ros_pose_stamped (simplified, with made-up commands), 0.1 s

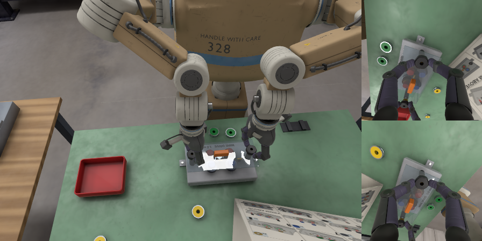R 392 -149 100, 0 0 -100, -89 -46 0, 25, tips 0 -21 146, 0 21 146. L 376 30 100, 0 0 -100, 89 46 0, 25, tips 0 21 146, 0 -21 146. Base. Camera 702 -147 731, -56 -5 -82, -3 100 -5
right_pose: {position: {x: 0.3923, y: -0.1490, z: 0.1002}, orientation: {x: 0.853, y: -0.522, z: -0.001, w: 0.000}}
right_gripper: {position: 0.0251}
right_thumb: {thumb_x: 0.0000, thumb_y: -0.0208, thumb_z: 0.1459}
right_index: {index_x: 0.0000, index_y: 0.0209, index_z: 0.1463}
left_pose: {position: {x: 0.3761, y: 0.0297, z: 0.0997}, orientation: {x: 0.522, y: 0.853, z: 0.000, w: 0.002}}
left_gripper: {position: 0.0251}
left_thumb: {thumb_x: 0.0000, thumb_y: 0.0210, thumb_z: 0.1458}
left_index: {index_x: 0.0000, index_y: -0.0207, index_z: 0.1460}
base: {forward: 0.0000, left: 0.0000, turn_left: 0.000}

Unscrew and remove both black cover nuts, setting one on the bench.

right_pose: {position: {x: 0.3917, y: -0.1507, z: 0.1009}, orientation: {x: 0.951, y: -0.308, z: -0.001, w: 0.001}}
right_gripper: {position: 0.0103}
right_thumb: {thumb_x: 0.0000, thumb_y: -0.0051, thumb_z: 0.1400}
right_index: {index_x: 0.0000, index_y: -0.0033, index_z: 0.1369}
left_pose: {position: {x: 0.3755, y: 0.0297, z: 0.1003}, orientation: {x: 0.304, y: 0.953, z: -0.002, w: -0.002}}
left_gripper: {position: 0.0103}
left_thumb: {thumb_x: 0.0000, thumb_y: 0.0052, thumb_z: 0.1401}
left_index: {index_x: 0.0000, index_y: 0.0026, index_z: 0.1366}
base: {forward: 0.0001, left: 0.0000, turn_left: 0.000}
